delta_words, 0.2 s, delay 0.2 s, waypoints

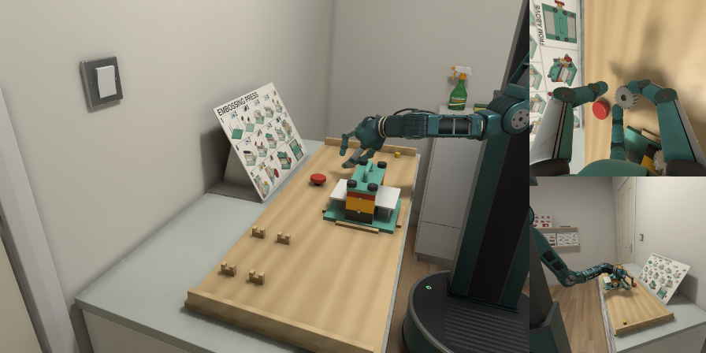R 258 444 1095, -42 81 40, 50 58 -64, 37, tips 0 -26 153, 23 13 155, -25 14 155. Base. Camera 528, 0 42 91, 100 1 0

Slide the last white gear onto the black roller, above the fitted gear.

R right 6 up 2 near 7 tipnear 8 cw 5 tipright 1 close 15t500500500i495498498m504498499 B499500500
